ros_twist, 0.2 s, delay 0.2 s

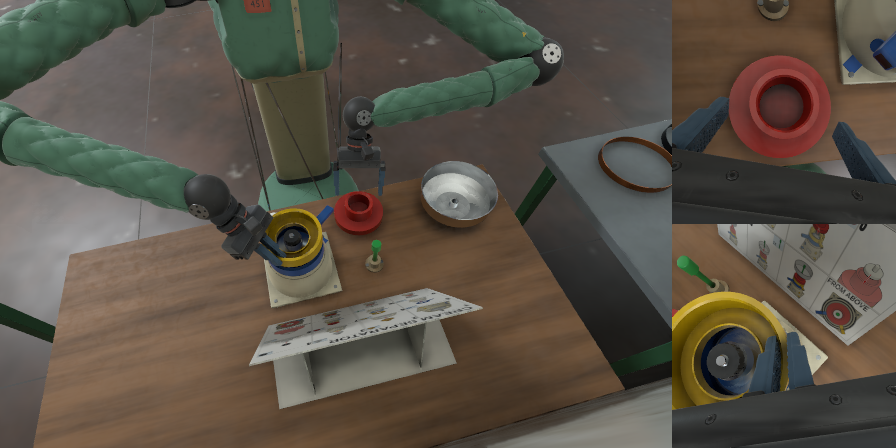R 734 -91 182, 31 49 -81, 84 -54 0, 9. L 517 142 95, 48 -11 -87, -21 -98 0, 110. Camera 1131 -1 895, -54 6 -84, 18 98 -4

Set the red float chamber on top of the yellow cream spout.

right_twist: {linear: {x: 0.002, y: -0.002, z: -0.040}, angular: {x: 0.00, y: 0.00, z: 0.00}}
right_gripper: {position: 0.000}
left_twist: {linear: {x: 0.042, y: -0.007, z: -0.072}, angular: {x: 0.00, y: 0.00, z: 0.00}}
left_gripper: {position: 0.110}
